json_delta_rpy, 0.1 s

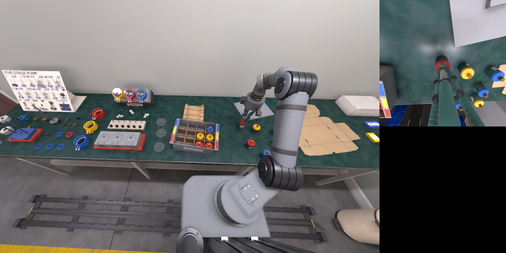R 554 -202 87, -1 0 -100, 70 -71 -1, 15. Base. Head 0 54. Camera 14 168 765, 58 0 -81, 0 -100 0

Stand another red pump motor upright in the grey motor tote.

{"arm": {"position": {"x": -1.4, "y": 4.0, "z": 20.4}, "grip": 0.00}}
